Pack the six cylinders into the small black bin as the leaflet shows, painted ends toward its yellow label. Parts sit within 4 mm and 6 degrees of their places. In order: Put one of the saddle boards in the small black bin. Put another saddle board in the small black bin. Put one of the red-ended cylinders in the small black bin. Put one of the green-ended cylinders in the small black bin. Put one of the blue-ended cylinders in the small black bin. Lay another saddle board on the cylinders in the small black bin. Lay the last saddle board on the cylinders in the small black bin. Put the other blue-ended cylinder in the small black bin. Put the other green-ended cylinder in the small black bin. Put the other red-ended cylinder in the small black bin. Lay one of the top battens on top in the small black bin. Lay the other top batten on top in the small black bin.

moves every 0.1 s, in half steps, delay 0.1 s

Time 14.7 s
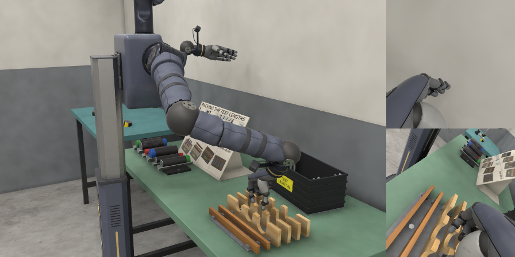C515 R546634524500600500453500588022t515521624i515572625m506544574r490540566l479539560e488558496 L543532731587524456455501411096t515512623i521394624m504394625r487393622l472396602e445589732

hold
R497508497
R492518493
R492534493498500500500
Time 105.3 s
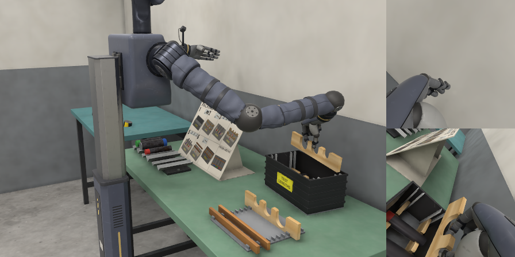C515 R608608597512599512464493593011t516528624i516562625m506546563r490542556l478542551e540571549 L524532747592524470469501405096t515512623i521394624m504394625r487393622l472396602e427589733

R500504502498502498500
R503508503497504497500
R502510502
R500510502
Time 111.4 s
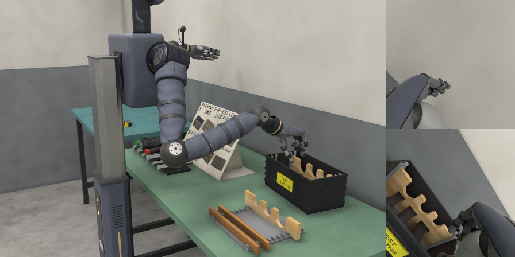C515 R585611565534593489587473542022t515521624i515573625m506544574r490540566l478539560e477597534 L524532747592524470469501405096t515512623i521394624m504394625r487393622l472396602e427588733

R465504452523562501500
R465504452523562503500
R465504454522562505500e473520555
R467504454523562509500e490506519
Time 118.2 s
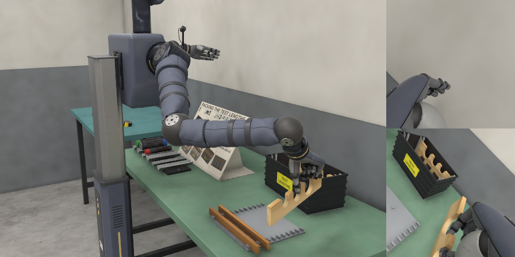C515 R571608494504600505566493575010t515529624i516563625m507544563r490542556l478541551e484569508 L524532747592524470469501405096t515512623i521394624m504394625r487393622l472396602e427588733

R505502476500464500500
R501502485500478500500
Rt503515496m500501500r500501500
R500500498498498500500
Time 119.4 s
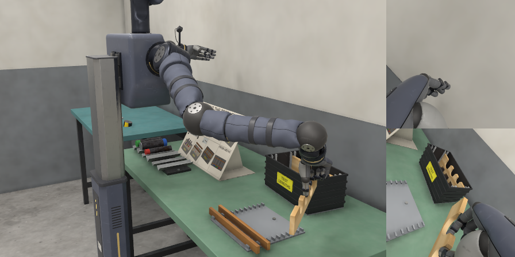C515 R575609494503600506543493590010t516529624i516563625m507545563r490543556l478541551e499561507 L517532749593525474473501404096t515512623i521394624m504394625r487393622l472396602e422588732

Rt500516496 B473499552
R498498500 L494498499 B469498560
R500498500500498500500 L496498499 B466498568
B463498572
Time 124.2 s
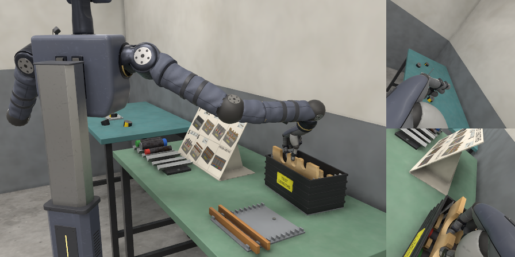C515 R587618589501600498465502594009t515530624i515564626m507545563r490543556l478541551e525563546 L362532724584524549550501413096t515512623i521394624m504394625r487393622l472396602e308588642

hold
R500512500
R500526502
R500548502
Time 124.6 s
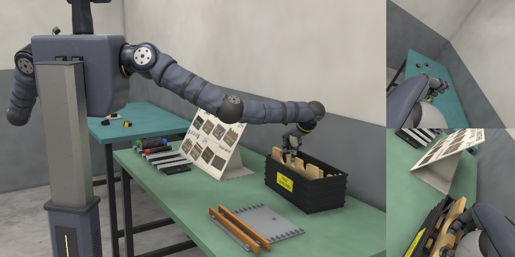C515 R587621590501600498465502594009t515530624i515564626m507545563r490543556l478541551e525564547 L362532723584524549550501413096t515512623i521394624m504394625r487393622l472396602e308588642

R500562500
R498556500
R500536502
R500516500
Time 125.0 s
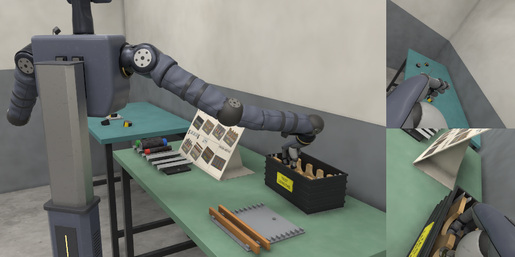C515 R587632590500600498465502594010t515529624i515563625m507545563r490543556l478541551e525567552 L362532724584524549550501413096t515512623i521394624m504394625r487393622l472396602e308588642

hold
hold
hold
Rt501512497i501489497
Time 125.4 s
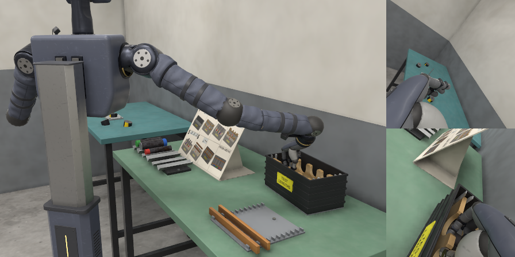C515 R587633590501600498465502594010t515529624i515563625m507545563r490543556l478541551e525567552 L362532723584524549550501413096t515512623i521394624m504394625r487393622l472396602e308588642

R500500500t500504499i500496499
Rt500499500i500501500
Rt500498500i500502500
Rt500497500i500503500
Rt500496500i500504500
Rt500495500i500505500m500498503r500499502l500499501
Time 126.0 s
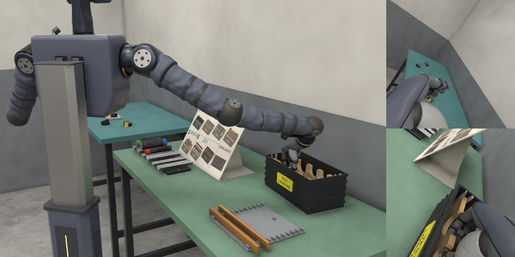C515 R587633590501600498465502594014t515526624i515566626m507545563r490543556l478541551e525567552 L362532723584524549550501413096t515512623i521394624m504394625r487393622l472396602e308588642

Rt500497500m500499506r500498506l500498505
R498496500r500499504l500499504
R500486500m499500506r500499503l500499503
R500472500m499500506r500500502l501500502
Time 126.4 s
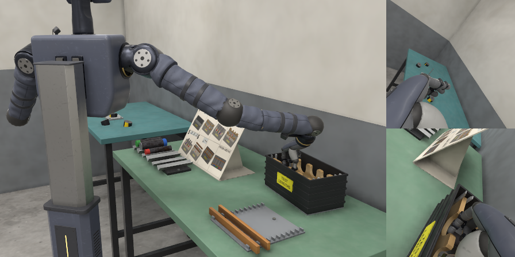C515 R587632590501600498465502594020t515523624i515571626m507544569r490541561l478540555e525567551 L362532723584524549550501413096t515512623i521394624m504394625r487393622l472396602e308588642

R500446500m500500502
R496426501m500500502r500500502l501500502
R489426505502498500500m500500502r500500502l500500502
R479440509504498499500r500500502e488492466
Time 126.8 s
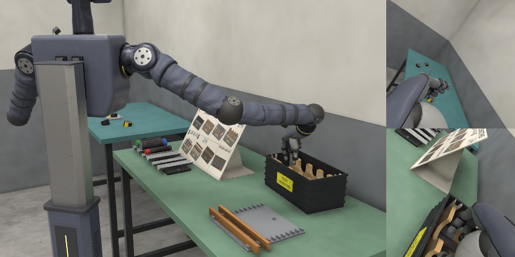C515 R586620590501600498465502594020t515522624i515571626m506543572r490541563l479539557e524564547 L362532723584524549550501413096t515512623i521394624m504394625r487393622l472396602e308588642

R477464509504500499500r500500502l500500502
R481482508504500499500
hold
R498500500r500499501
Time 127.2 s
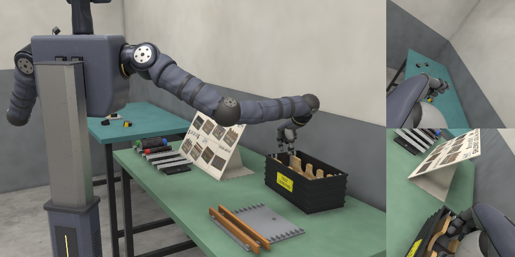C515 R582613592502600501464500593020t515522624i515571626m506543574r490541565l478539559e522564541 L362532723584524549550501413096t515512623i521394624m504394625r487393622l472396602e308589642

hold
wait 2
Rt500497501i500505501m500500504
Rt500486502i500516502m499505522
Rt500475501i504523501m498528544
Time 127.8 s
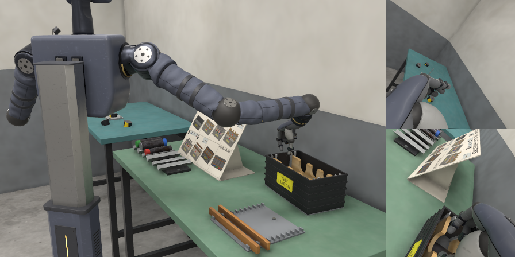C515 R582613592502600501464500593021t515522624i515572626m506543575r490540566l478539560e521565541 L362532723584524549550501413096t515512623i521394624m504394625r487393622l472396602e308588642

Rt501471498i506525498m499552545
Rt501478497i506518497m501557527
Ri505512497m502532507
Rt500495499m502517500
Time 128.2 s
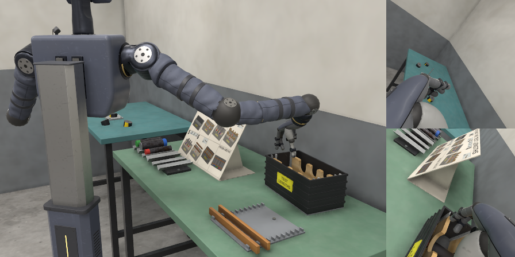C515 R582613592502600501464500593087t515493624i520600626m505589625r490540566l478539560e521565541 L362532723584524549550501413096t515512623i521394624m504394625r487393622l472396602e308588642

hold
R498500500t500504501i501493501m500495500
R489498505t500512502i500484502m500489500
R475498510503500497500t500513501i500485501m500489500
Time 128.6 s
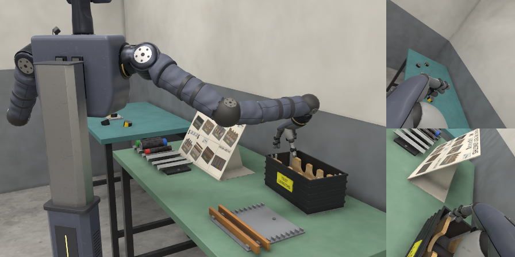C515 R582613592502600501464500593096t515489623i523604624m507604626r490540566l478539560e521565541 L362532723584524549550501413096t515512623i521394624m504394625r487393622l472396602e308588642

R449500520509498494500t500513500i500488500m500488500
R423506531513498493500t499510500i500490500m500488500
R403508542517498492500t499510500i500496500m500494500
R392510547520498489500t500505500i500496500m500495500e416556463
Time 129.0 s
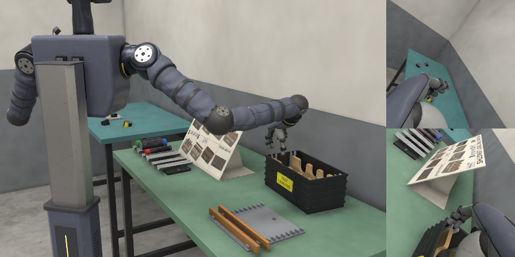C515 R572613596506600506463496593067t515505624i523586625m506587625r490540566l478539560e513571535 L362532723584524549550501413096t515512623i521394624m504394625r487393622l472396602e308588642

R388512549520498489500t500504500e411552467
R389514551520496489500t500501500i500499500
R391514553522496489500t500506500i500496500m500496500r500501498l501500499
R394512556520496489500t500501500i500499500m500499500r500501500l501500500
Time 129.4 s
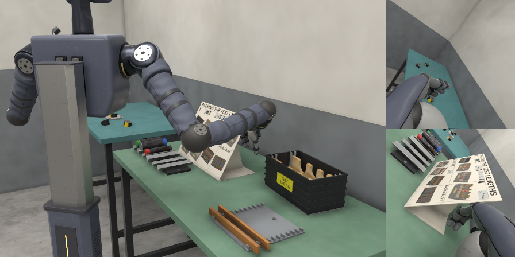C515 R549616607514597520461487591057t515511625i523583626m506582625r490540566l478539560e495583529 L362532723584524549550501413096t515512623i521394624m504394625r487393622l472396602e308588642

R394512558519496492500m500501500
R397512560515496493500i500502500r500500501
R399512563511496495500
R402512567508496498500
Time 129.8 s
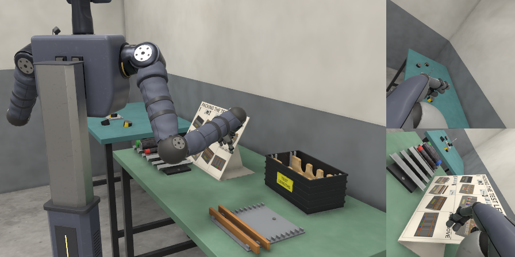C515 R526618620520592533457478588055t515512625i523582626m506582626r490541566l479539560e477591528 L362532723584524549550501413096t515512623i521394624m504394625r487393622l472396602e308588642

R407512568506496499500e453530527
R409512571e471522525
R410512575504496501500e487516523
R413510577e500516527
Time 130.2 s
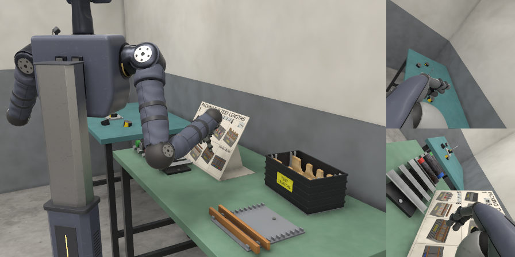C515 R506621635521591537455475586056t515512625i523582626m506583625r490540566l479539560e468596533 L362532723584524549550501413096t515512623i521394624m504394625r487393622l472396602e308588642

R415512578502496502500e502522538
R416512582502496502500e510522547
R419510586501496504500e512526561
R421510589497496507500e511528575
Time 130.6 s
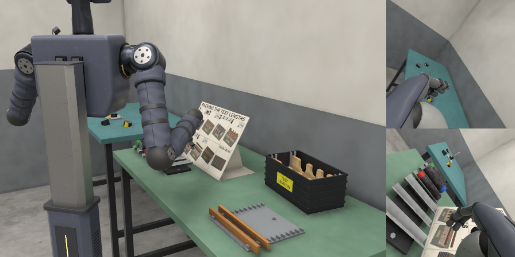C515 R487623653519590539453473584056t515512625i523582626m506583625r490540566l479539560e468601541 L362532723584524549550501413096t515512623i521394624m504394625r487393622l472396602e308588642

R424512593494496510500e520526590
R427512594490496510500e518524600
R431510595489496513500e518518611
R431510597487496513500e520508616
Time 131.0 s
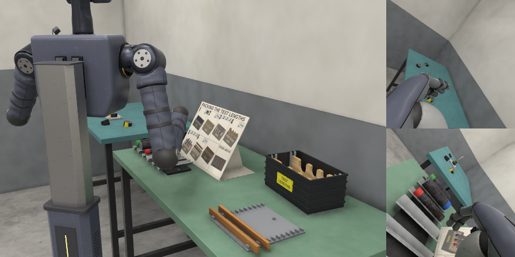C515 R468626675512593534452475584056t515512625i523582626m506583625r490540566l479539560e472608566 L362532723584524549550501413096t515512623i521394624m504394625r487393622l472396602e308589642

R432510599485496514500e525498620
R433510603485498516500e525488621
R435510605487498515500e523478622
R439510602487496515500e523468620
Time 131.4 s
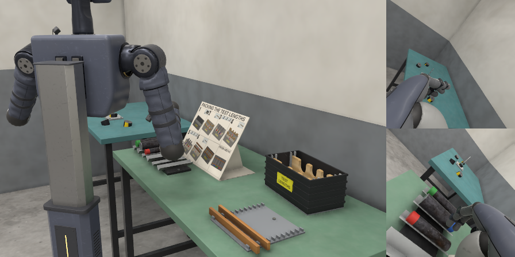C515 R455628693503597525453479586056t515512625i523582626m506583625r490540566l479539560e476607586 L362532723584524549550501413096t515512623i521394624m504394625r487393622l472396602e308588642

R445510592489498513500e526460609
R454510578492498512500e525456593
R469510554496498509500e514466562
R484508530497500505500e506478536
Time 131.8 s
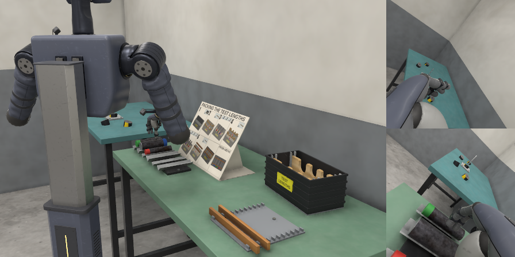C515 R442630713494598517452483586056t515512625i523582626m506583625r490540566l479539560e481599610 L362532724584524549550501413096t515512623i521394624m504394625r487393622l472396602e308588642

R492506512e507488515
R498504502e511494506
R502502500500500502500e510498500
hold
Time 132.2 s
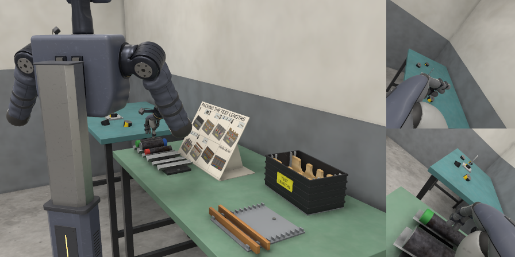C515 R440632717492599515453483587056t515512625i523582626m506583625r490540566l479539560e482595615 L362532723584524549550501413096t515512623i521394624m504394625r487393622l472396602e308588642

hold
hold
R507508505500502500500
R514520509500504500500
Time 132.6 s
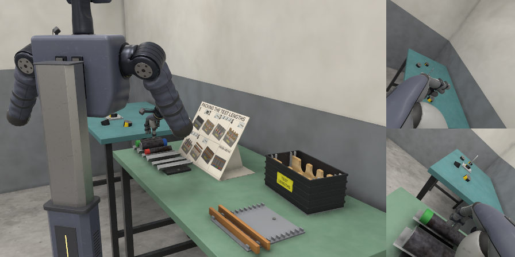C515 R440632717492598515453483586056t515512625i523582626m506583625r490540566l479539560e483595615 L362532724584524549550501413096t515512623i521394624m504394625r487393622l472396602e308588642

R512536508
R505548505
R500556500
R500552500
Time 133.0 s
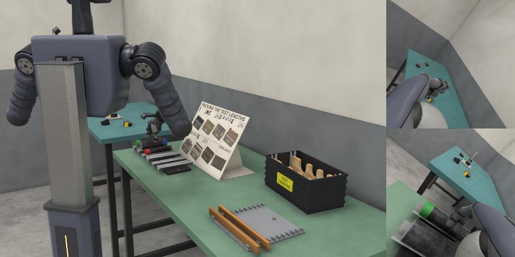C515 R442639719492599515454483587056t515512625i523582626m506583625r490540566l479539560e482595615 L362532724584524549550501413096t515512623i521394624m504394625r487393622l472396602e308588642

R500540498
R500526500
R500514500
hold
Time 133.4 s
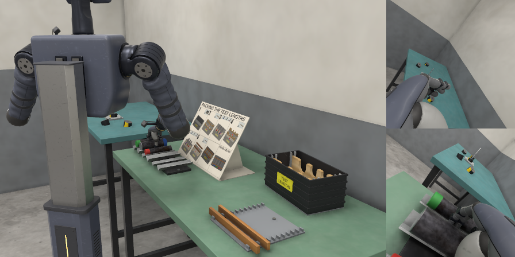C515 R442648719492598515454482587056t515512625i523582626m506582625r490540566l479539560e480596615 L362532723584524549550501413096t515512623i521394624m504394625r487393622l472396602e308588642

hold
Rt500504500i500496500m500496500
Rt500512500i500488500m500488500
Rt500512500m500488500
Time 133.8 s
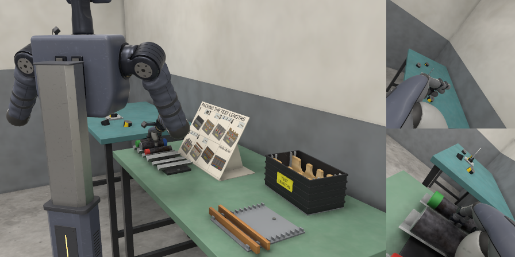C515 R442648719492598516454482587052t515513625i523580626m506580626r490540566l479539560e480596615 L362532723584524549550501413096t515512623i521394624m504394625r487393622l472396602e308588642

Rt500511500i500488500m500487500
Rt500502499i500498499m500498499
Rt501513497i499494498m500494497r500500498l500500498
Rt502525493i499489497m499490495r500500497
Rt503533490i498484496m499485494r500500497l500500497
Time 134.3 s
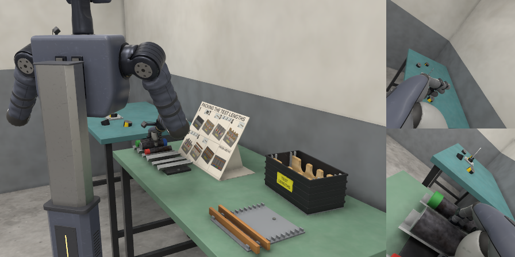C515 R442648719492598516454483587039t515519624i524573625m507573625r490541564l479540558e480596615 L362532724584524549550501413096t515512623i521394624m504394625r487393622l472396602e308589642

Rr500500497
Rt503533489i498483496m500483494r500500497l501500498
Rl501501498
Rr500500497l501501498
Rt503532490l500500498
Rr500501497l500500498
Rm499483494l500500498
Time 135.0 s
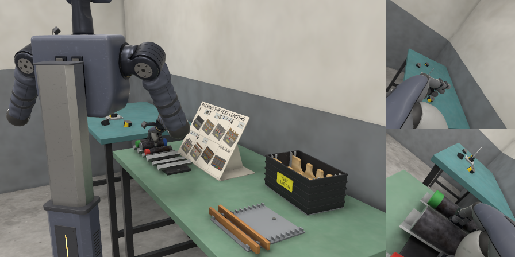C515 R442648719492599515454483587038t515520624i523573625m507573625r490542558l479540553e480596615 L362532724584524549550501413096t515512623i521394624m504394625r487393622l472396602e308588642

Rr500501498l500501498
Rr499501498
Rl500501499
Rl500501499
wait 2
R500488498
R500474498
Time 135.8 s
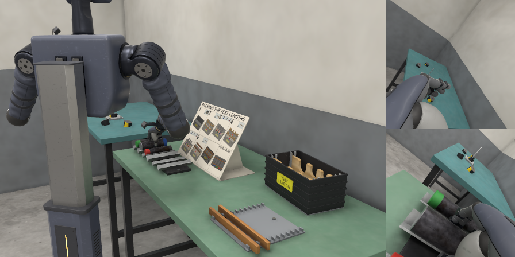C515 R442648719492599515454483587038t515521624i523573625m507573625r489543556l478542551e480596615 L362532724584524549550501413096t515512623i521394624m504394625r487393622l472396602e308588642

R500448500m499483494
R500424498
R502400498504504501500
R504388489504506501500i499484496
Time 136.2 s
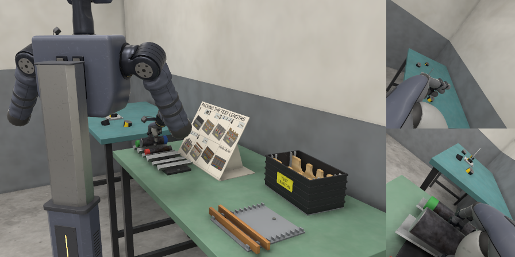C515 R443637718492599514455484588036t515521624i523572625m506572625r490543556l478542551e482596615 L362532724584524549550500413096t515512623i521394624m504394625r487393622l472396602e308588643

R504414483502506500500
R505444485502506500500
R502472489500504500500
R502480498
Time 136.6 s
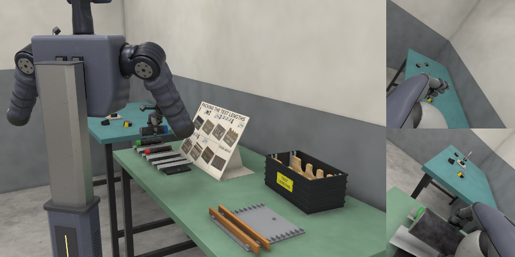C515 R444627716493599515459483590036t515520624i524571625m506571625r490543556l478542551e484596613 L362532724584524549550501413096t515512623i521394624m504394625r487393622l472396602e308588642

hold
hold
B500500499
B500500489
B500500472
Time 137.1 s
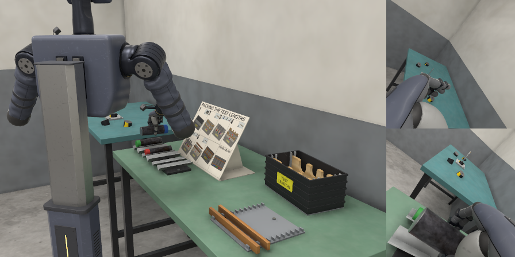C515 R444627716493599515459483590036t515520624i524571625m506572625r490543556l478542551e485595613 L362532724584524549550500413096t515512623i521394624m504394625r487393622l472396602e308588642

R505486495 L503498495 B501500457
B501500455
R507490496 B500500466
R497488497 B499500485
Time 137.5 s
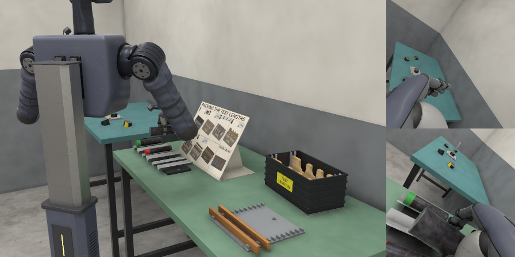C515 R459627710495599516469483594036t515520624i524571625m506571625r490543556l478542551e489595604 L379532727589524539540500409096t515512623i521394624m504394625r487393622l472396602e316588652

R487484497 L486498493
hold
L491498496
hold
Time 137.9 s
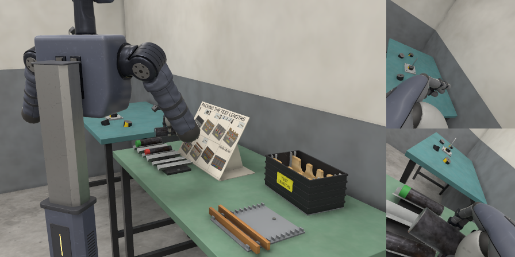C515 R462627709495599516471483594036t515520624i524571625m507571625r490543556l478542551e489596601 L382532727590524537538500408096t515512623i521394624m504394625r487393622l472396602e318589654

hold
hold
hold
hold
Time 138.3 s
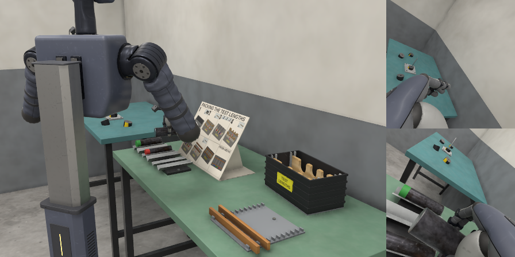C515 R463627709495599516471483594036t515520624i524571625m507571625r490543556l478542551e489595601 L384532728590525537538501408096t515512623i521394624m504394625r487393622l472396602e318588654

hold
R503476487500504500500
R508462474500510500500
R515442448500522498500
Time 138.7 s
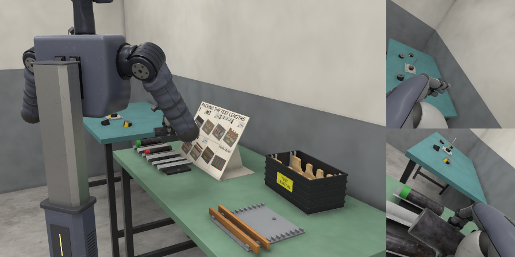C515 R463626707495599516473483595036t515520624i524571625m507571625r490543556l478542551e490596599 L383532728590524537538500408096t515512623i521394624m504394625r487393622l472396602e318588654

R517430420498532498500
R524434396498544498500
R529448383498550498500
R536466377498554500500
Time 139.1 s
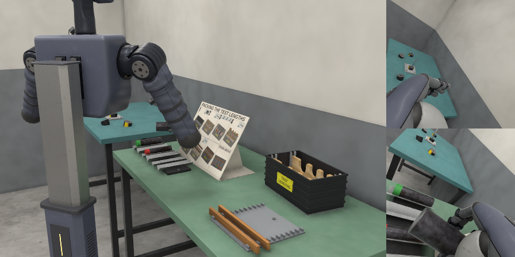C515 R467616693499599516494484599036t515520624i524571625m507572625r490543556l478542551e490600589 L383532728590524537538500408096t515512623i521394624m504394625r487393622l472396602e318588654

R541480380496556501500
R544488384496556499500e464520412
R543488388496556499500e461516418
R546488392496556501500e467510425
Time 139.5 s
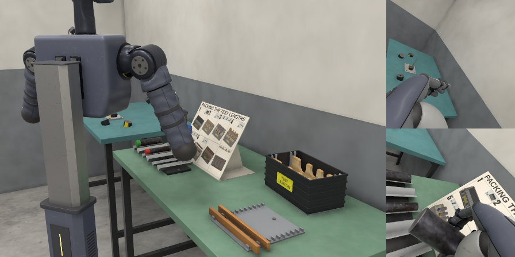C515 R476613668504599514534486593036t515520624i524571625m507571625r490543556l478542551e485605569 L383532727590524537538501407096t515512623i521394624m504394625r487393622l472396602e318588654

R550490395494556501500e471506433
R556490400494556499500e472502441
R561490406496556499500e474498448
R567490413496558501500e479498460
